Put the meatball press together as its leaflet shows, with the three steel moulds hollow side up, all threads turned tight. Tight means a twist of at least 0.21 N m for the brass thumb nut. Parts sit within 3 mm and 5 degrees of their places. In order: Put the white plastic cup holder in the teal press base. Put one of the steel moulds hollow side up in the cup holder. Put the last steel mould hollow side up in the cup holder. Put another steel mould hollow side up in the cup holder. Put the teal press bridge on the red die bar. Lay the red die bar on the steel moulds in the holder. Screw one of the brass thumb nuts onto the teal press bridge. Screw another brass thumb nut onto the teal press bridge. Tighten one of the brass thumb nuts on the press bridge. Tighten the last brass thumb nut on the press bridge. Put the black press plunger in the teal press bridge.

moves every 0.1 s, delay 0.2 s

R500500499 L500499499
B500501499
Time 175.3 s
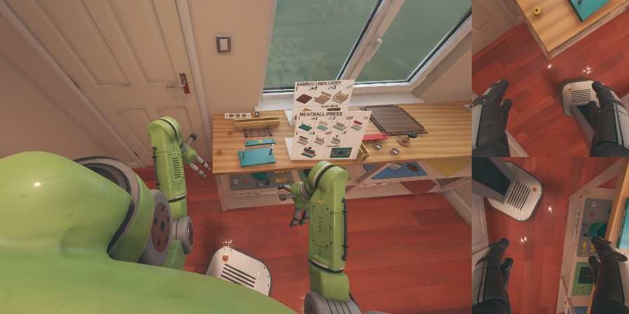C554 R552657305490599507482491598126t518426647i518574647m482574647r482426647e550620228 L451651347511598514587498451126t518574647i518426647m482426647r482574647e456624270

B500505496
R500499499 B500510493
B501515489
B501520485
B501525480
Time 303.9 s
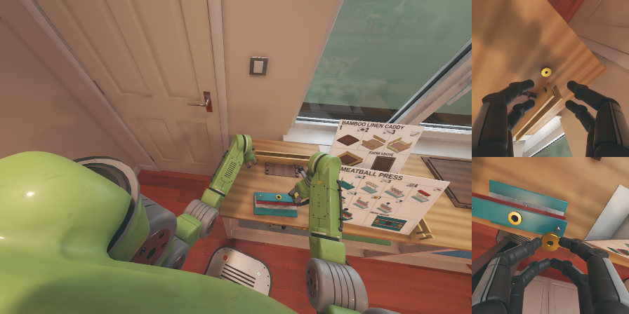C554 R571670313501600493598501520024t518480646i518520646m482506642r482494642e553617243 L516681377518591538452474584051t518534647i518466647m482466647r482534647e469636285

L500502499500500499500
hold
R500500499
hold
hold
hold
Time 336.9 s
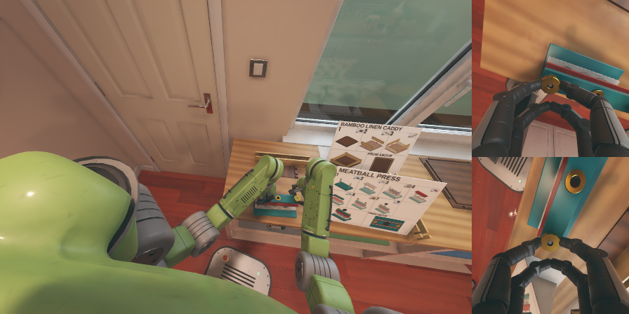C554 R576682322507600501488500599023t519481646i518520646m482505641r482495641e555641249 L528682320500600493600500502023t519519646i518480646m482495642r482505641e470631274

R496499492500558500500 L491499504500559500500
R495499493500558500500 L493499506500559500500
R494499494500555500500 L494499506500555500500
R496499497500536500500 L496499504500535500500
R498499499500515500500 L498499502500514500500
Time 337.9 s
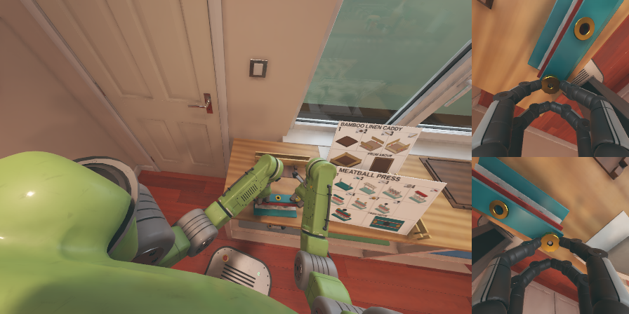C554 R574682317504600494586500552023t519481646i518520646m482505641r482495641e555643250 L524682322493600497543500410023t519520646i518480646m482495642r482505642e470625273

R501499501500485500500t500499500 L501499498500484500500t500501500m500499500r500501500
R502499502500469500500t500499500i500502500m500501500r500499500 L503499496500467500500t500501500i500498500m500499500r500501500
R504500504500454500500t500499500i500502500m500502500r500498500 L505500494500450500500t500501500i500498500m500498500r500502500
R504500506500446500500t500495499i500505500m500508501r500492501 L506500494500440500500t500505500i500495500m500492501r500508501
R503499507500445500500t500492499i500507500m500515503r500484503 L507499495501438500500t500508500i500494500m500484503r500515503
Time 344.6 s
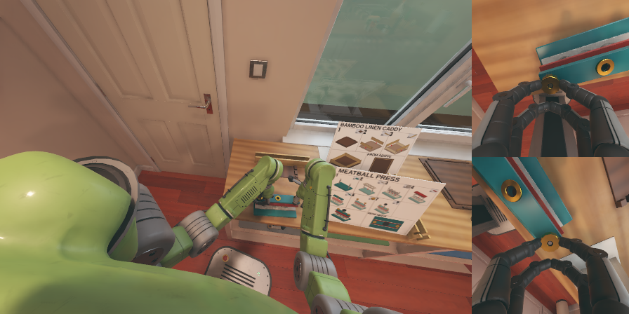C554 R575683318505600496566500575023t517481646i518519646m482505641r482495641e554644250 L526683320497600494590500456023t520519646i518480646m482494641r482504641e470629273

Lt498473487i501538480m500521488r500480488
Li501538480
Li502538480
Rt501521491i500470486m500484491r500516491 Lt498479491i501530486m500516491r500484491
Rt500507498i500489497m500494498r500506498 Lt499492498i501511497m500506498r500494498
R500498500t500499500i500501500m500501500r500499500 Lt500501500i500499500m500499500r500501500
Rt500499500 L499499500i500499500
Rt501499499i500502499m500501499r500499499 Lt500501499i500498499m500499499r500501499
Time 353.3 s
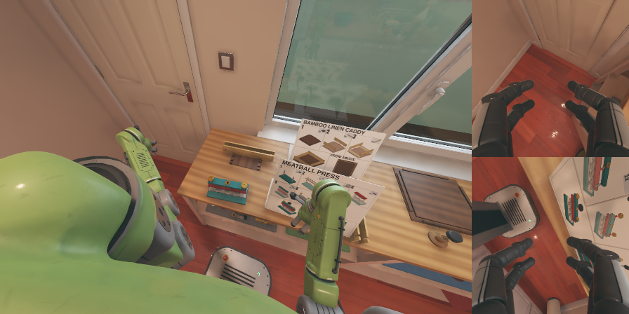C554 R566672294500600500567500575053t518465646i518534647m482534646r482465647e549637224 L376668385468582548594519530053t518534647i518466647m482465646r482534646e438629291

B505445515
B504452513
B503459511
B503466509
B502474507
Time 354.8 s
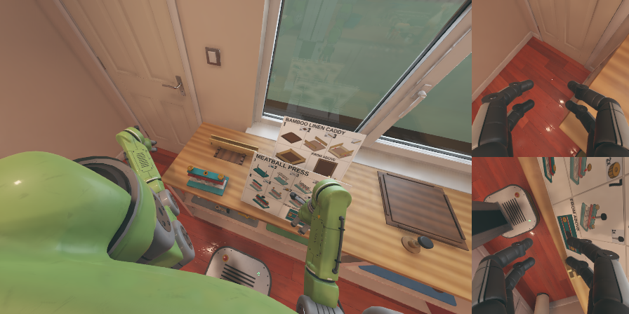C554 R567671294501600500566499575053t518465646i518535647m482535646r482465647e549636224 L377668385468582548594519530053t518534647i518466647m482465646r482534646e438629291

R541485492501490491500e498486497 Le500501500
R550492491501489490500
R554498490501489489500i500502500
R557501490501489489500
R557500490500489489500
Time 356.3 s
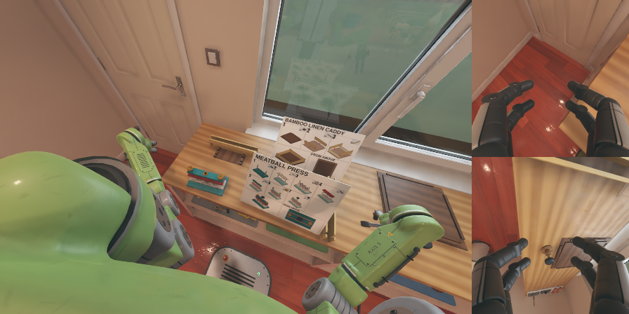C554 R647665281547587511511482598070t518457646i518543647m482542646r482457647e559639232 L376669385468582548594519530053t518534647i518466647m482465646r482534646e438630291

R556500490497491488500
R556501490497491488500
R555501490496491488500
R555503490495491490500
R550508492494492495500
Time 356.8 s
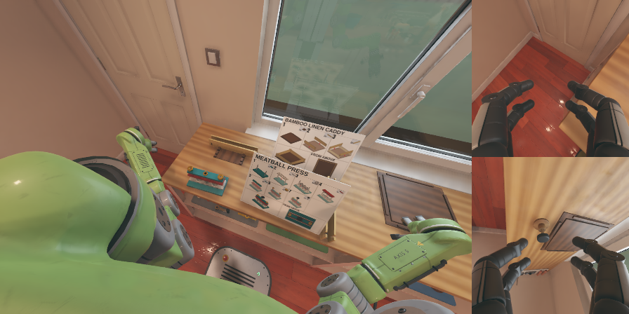C554 R676666277561578515492488599070t518457646i518543647m482542646r482457647e571639236 L376669385468582548594519530053t518534647i518466647m482465646r482534646e438630291

R544514493494492500500
R533518495494493505500
R523519496494495508500
R513515498496497507500
R506510499497498505500
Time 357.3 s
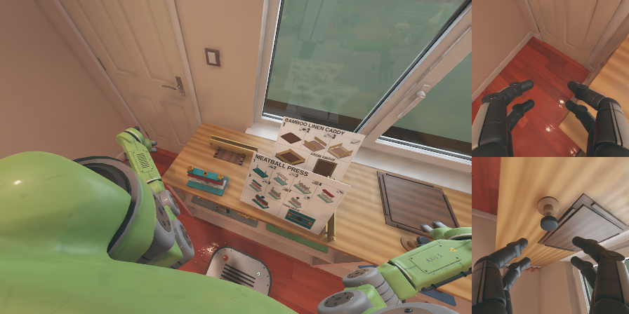C554 R696673274557581514479498598070t518457646i518543647m482542646r482457647e588633239 L376669385468582548594519530053t518534647i518466647m482465646r482534646e438630291

R502504499499499503500
hold
hold
hold
hold
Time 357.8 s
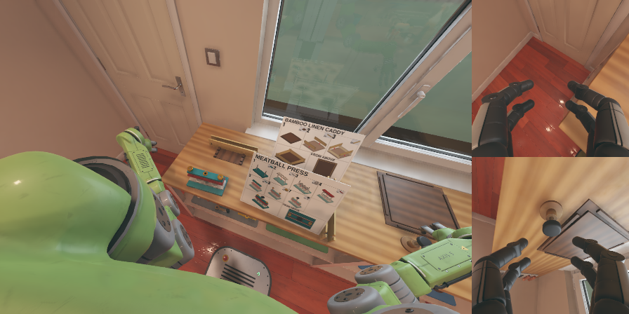C554 R697676274553584513477499597070t518457646i518543647m482542646r482457647e592631240 L376669385468582548594519530053t518534647i518466647m482465646r482534646e438630291

hold
hold
R498499499
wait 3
R507506502t500503500i500497500m500497500r500503500e508503503 Le499506501
R515514505t500504500i500495500m500495500r500505500
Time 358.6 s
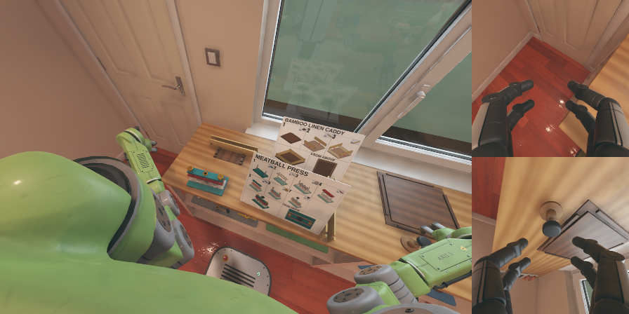C554 R697676274553584513477499597070t518457646i518543647m482542646r482457647e592631240 L376669385468582548594519530053t518534647i518466647m482465646r482534646e438630291

R520522507499499500500t500513499i500482498m500482498r500518498
R522523507t500501500i500498500m500498500r500502500
R516526505t500498500
R509523502
R502519500
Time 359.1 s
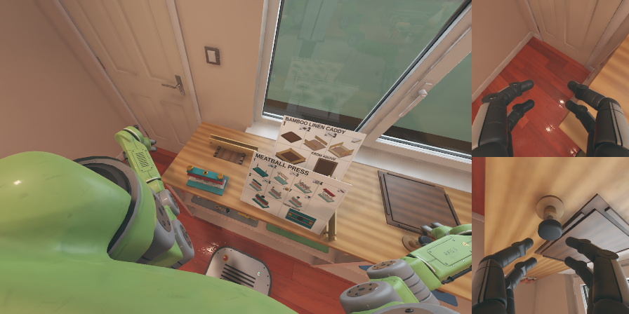C554 R706685277553584512476501597057t518463646i518536646m482535646r482465646e600626243 L376667385468582548594519530053t518534647i518466647m482465646r482534646e437630291

R500513499
R499506500
R499502500
hold
hold
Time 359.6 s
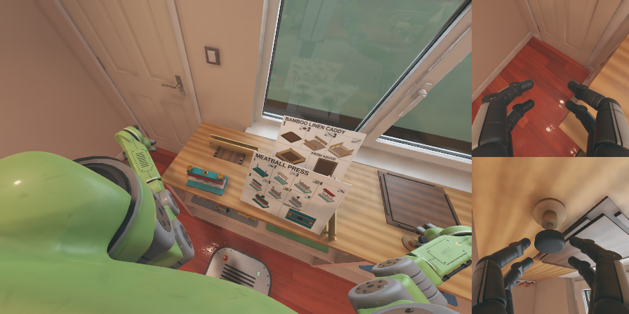C554 R707691277553584512476500597061t518461646i518538647m482538646r482462647e602626244 L376667385468582548594519530053t518534647i518466647m482465646r482534646e438630291

hold
Rt500503500i500497500m500497500r500503500
Rt500508500i500492500m500492500r500508500
Rt500512500i500488500m500489500r500512500
Rt500503500i500495500m500495500r500505500
Rt500510498i500484496m500484496r500516496
Rt500518494i500473491m500474491r500526491
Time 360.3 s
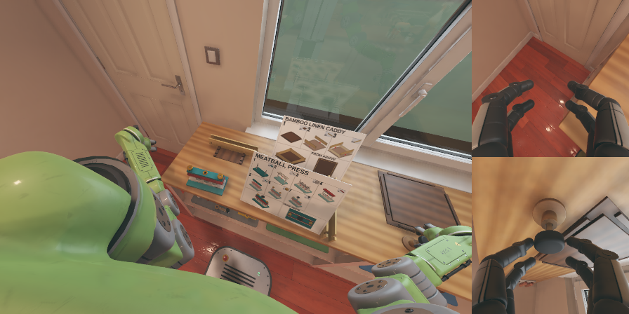C554 R707691277553584513476500597044t518470646i518530647m482529646r482471647e602626244 L376667385468582548594519530053t518534647i518466647m482465646r482534646e438630291

R499497499t500524492i500468488m500470488r500530488
R499489499i500470488m500481492r500519492
R499478500t500522494i500471490m500493499r500507499
R496467502499499501500t500517496i500477493m500500502r500500502
R492460504498497502500t500513497i500482496m500504503r500496503
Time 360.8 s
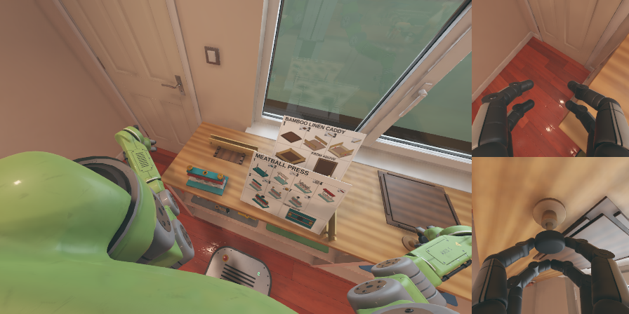C554 R707689277553584513476500597040t518472646i518528646m482506639r482494639e601626244 L376667385468582548594519530053t518534647i518466647m482465646r482534646e437630291

R486453508498495504500t500510498i500486497m500508503r500492503
R481449511497493505500t500508498i500489498m500510503r500490503
R478447513496492506500t500506499i500491498m500510503r500490503
R478447513496491507500t500505499i500492498m500508502r500492502
R478446514496491507500t500504500i500494499m500506502r500494502
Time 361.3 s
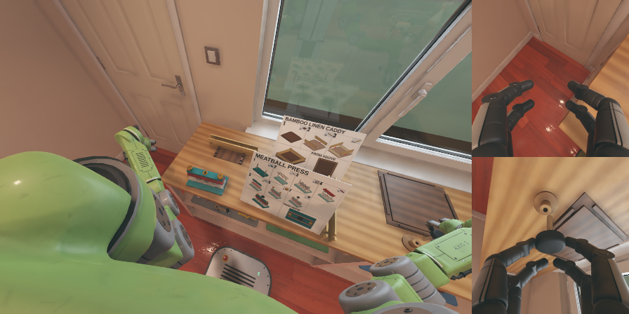C554 R699664282546588513467503594041t518472647i518529647m482516644r482484644e599623245 L376667385468582548593519530053t518534647i518466647m482465646r482534646e438630291

R478447513496491507500t500504499m500504501r500496501
R477447513496491506500t500507498i500491498m500499500r500500499
R476448514497491506500m500499499r500501499
R472451517497490506500t500507498i500490498m500497499r500503499
R467456520497490506500t500508498i500487497m500496499r500504499
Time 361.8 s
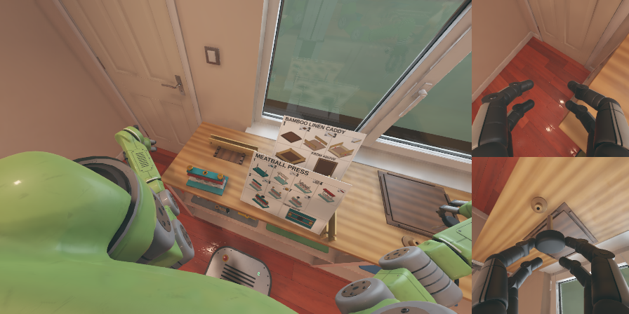C554 R689640288536592514454505589042t518471647i518529647m482521645r482479645e602612250 L376667385468582548593519530053t518534647i518466647m482465646r482534646e437630291

R461464523497490506500t500510498i500486497m500495499r500505499
R456473526498489505500t500509498
R452483527498489504500t500508498i500488497m500499500r500501500
R451491528499490503500t500506499i500490498m500503501r500497501
R450496529499491503500t500505499i500492498m500505501r500495501
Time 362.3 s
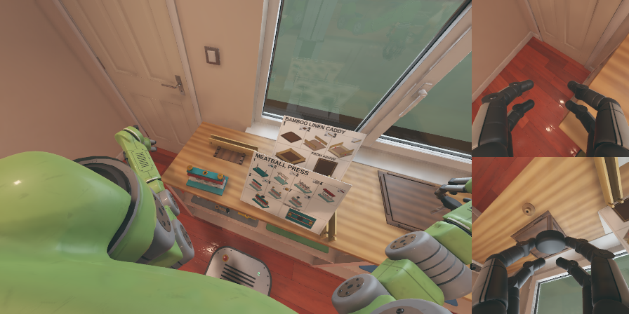C554 R670622300526595516438504578041t518472647i518529647m482516644r482484644e596603256 L376667385468582548593519530053t518534647i518466647m482465646r482534646e438630291

R450499529499491503500t500504499i500494498m500506501r500494501
R450500529499490502500t500504499i500495499m500505501r500495501e474495506 Le500501501
R450500529499490502500i500494499m500502501r500498501e474493505 Le500502501
R449500529500490502500t500508498i500489498m500496499r500504499e476495506 Le500502501
R449500529500491502500t500511497i500484496m500491497r500509497
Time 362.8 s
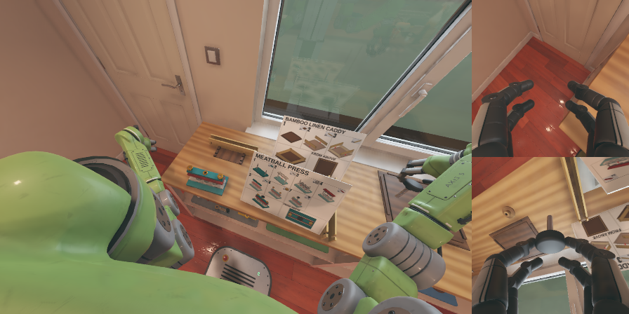C554 R644621315521596518426503567042t518471647i518529647m482522645r482478645e583602259 L376667385468582548593519530053t518534647i518466647m482465646r482534646e438630291

R450500528500491502500
R451499528500491502500i500486496m500497499r500503499
R451500528500490502500t500508498i500489497m500502501r500498501
R450500528500490502500t500506499i500491498m500505502r500495502
R449500525500491502500t500505499i500493499m500506502r500494502
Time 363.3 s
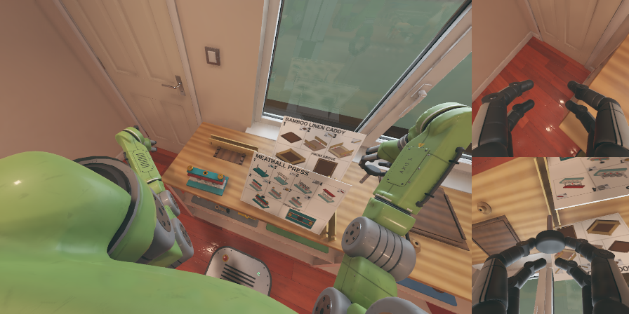C554 R619621330516597521416502554041t518472647i518529647m482515643r482485643e573602263 L376668385468582548594519530053t518534647i518466647m482465646r482534646e438631291

R449499522501491501500t500504499m500505502r500495502
R447499518501490501500i500494499m500504501r500496501
R445499515501490502500t500505499i500492499m500501500r500499500
R445498512501491502500t500506499m500499500r500501500
R445499508501491501500t500508498i500489497m500496499r500504499
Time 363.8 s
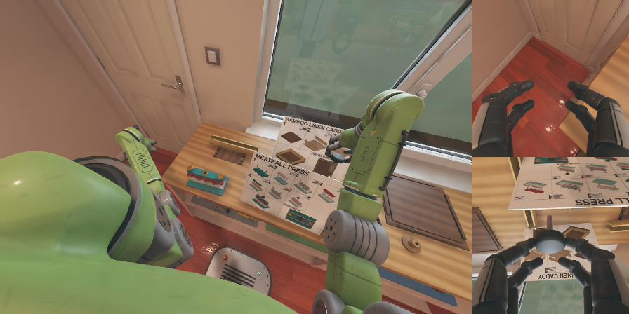C554 R591621343510597523408501539042t518471647i518529647m482522646r482478646e563603267 L376668385468582548594519530053t518534647i518466647m482465646r482534646e438631291

R444499505501491501500i500488497
R444499504501490501500t500506499i500490498m500499500r500501500
R444499503501490501500i500492498m500502500r500498500
R444499503501491501500t500505499i500494499m500504501r500497501
R444499503501491502500t500504499r500496501
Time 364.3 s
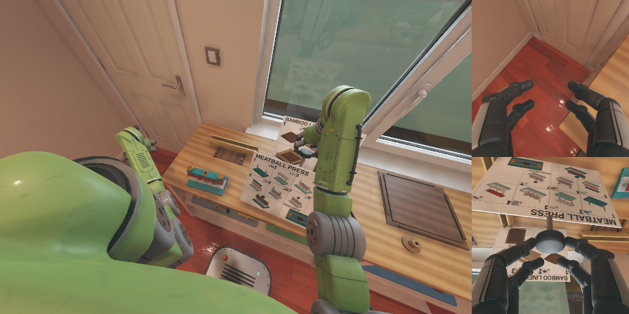C554 R562621347505597525403499523041t518472647i518529647m482519645r482481645e552604267 L376668385468582548594519530053t518534647i518466647m482465646r482534646e438631291

R443499503501491502500i500495499m500503501e480497502 Le500501501
R443500503502491501500t500503499r500497500
R444499503502491501500t500504499i500494499m500501500r500499500
R444499503502491501500t500506498i500492498m500498499r500502499
R444499503502490501500t500509498i500488497m500494498r500506498
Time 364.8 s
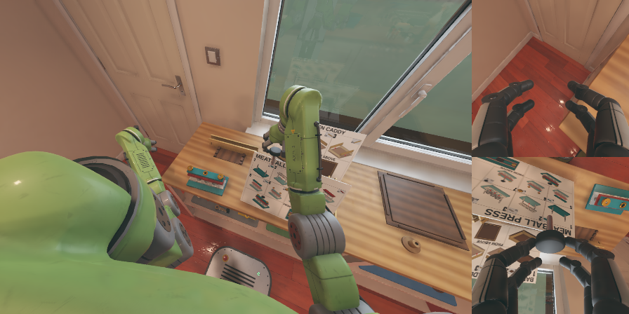C554 R532622350500596528400498508042t518471647i518529647m482523646r482477646e541604269 L377668385468582548594519530053t518534647i518466647m482465646r482534646e438631291

R444499503502490501500t500510498i500486497m500493498r500508498
R444499503502491501500m500494499
R445501503503491501500t500508498i500487497m500498500r500502500
R447505502503491501500t500506499i500490498m500502501r500498501
R452512502504491501500t500505499i500492498m500505501r500495501
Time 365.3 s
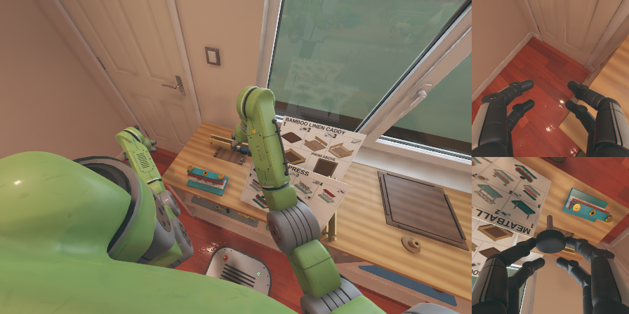C554 R503622352495595530400498491041t518472647i518529647m482516644r482484644e529604274 L377668385468582548594519530053t518534647i518466647m482465646r482534646e438631291

R457517502505491502500t500504499i500493498m500505501r500495501
R464523501506491502500t500504499i500494499m500505501r500495501
R470527500506492502500t500503499i500495499
R475530500506493502500e496519490
R480530500506493502500t500505499i500492499m500499500r500501500
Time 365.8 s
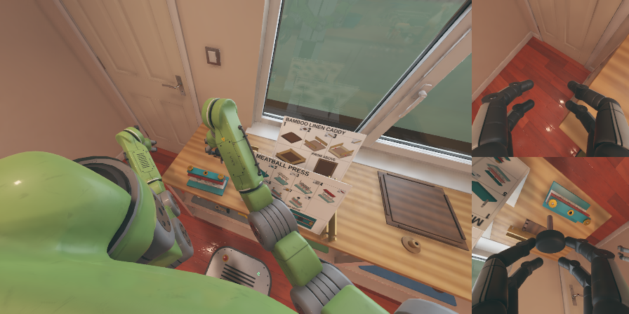C554 R479630354489593535403498476042t518472647i518529647m482522646r482478645e521611273 L377668385468582548594519530053t518534647i518466647m482465646r482534646e439631291

R483531500506494502500t500508498i500489498m500495499r500505499
R486532500506495502500t500509498i500487497m500494498r500506499
R487532500507495502500t500508498i500488497m500496499r500504499
R487531500507494502500t500506499i500491498m500501500r500499500
R487530500506495502500t500505499i500492498m500504501r500497501
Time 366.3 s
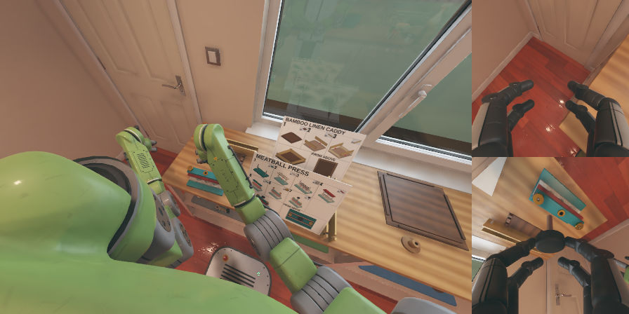C554 R469647355483589542406498465041t518472647i518529647m482518645r482482645e520620268 L377668385468582548594519530053t518534647i518466647m482465646r482534646e439631291

R488528499505496501500t500504499i500494499m500505501r500496501
R491521499504497501500i500495499r500496501
R495514499504497501500t500504499m500503501
R499507499
R501502499t500505499i500492498m500499500r500501500
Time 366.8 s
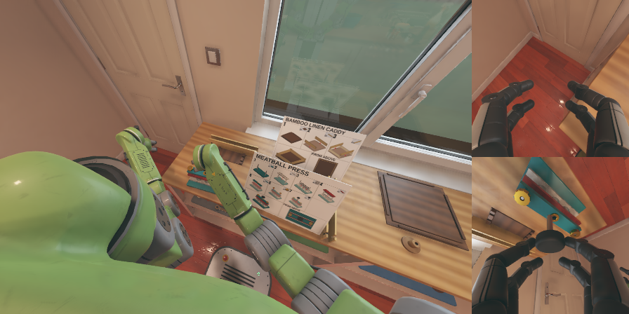C554 R462660355478585548409500458042t518471647i518529647m482522646r482478646e521626264 L377668385468582548594519530053t518534647i518466647m482465646r482534646e439631291

Rt500506498i500491498m500497499r500503499
hold
hold
Rt500506499i500490498m500498500
Rt500508498i500488497m500497499r500503499
